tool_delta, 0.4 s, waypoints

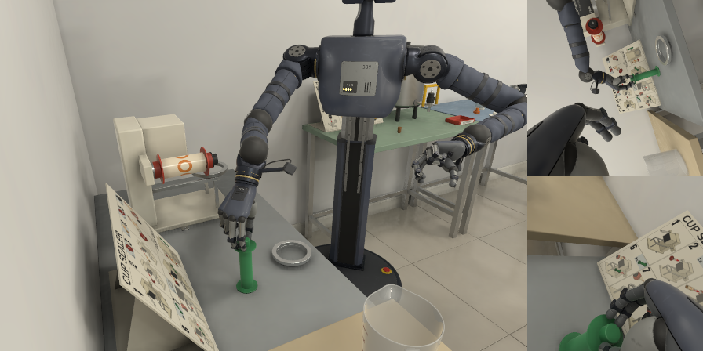R -58 491 732, 0 100 0, -39 0 -92, 28, tips 15 26 124, 24 69 126, 6 67 125, -10 40 66, -21 39 60. L 439 388 840, -31 35 -88, 95 12 -29, 58, tips 15 -10 124, 24 -83 125, 7 -83 125, -10 -40 66, -21 -39 59. Base. Camera 634, -1 40 92, 100 2 0

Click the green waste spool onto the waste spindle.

R499500500500500499490t500507500i500501500m500491500l500500500 L500500500500500500501t500500500i500500500m500500500r500500500l499500500 B500500500
